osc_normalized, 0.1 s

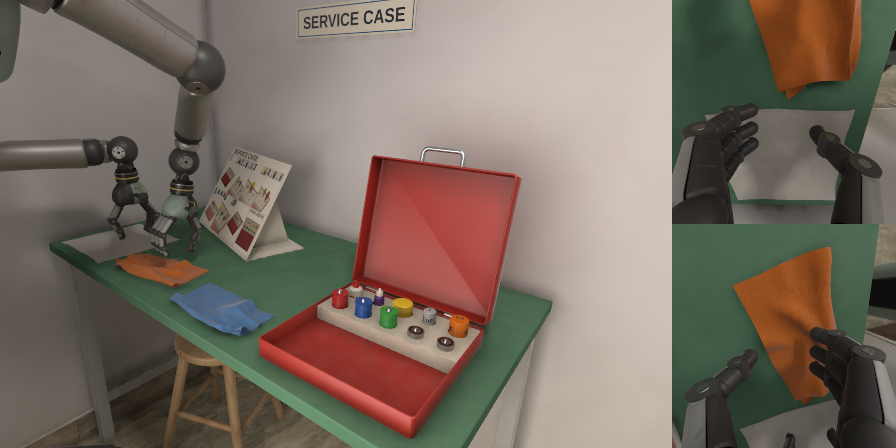R 425 -17 58, -19 0 -98, -98 7 19, 60, tips 0 -40 145, 23 38 147, 0 38 147, -23 38 147. L 403 165 69, 3 0 -100, -99 10 -3, 59, tips 0 39 145, 23 -38 147, 0 -38 146, -23 -38 147. Base. Camera -116 -1008 481, 74 60 -31, 64 -77 2

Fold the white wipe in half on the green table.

[0.011, 0.067, 0.010, -0.013, -0.030, -0.030, 0.04, 0.000, 0.000, 0.000, 0.000, 0.000, 0.000, 0.000, 0.000, 0.000, 0.000, 0.000, 0.000, 0.065, 0.064, 0.005, 0.004, -0.007, -0.033, 0.05, 0.000, 0.000, 0.000, 0.000, 0.000, 0.000, 0.000, 0.000, 0.000, 0.000, 0.000, 0.000, 0.000, 0.000, 0.000]
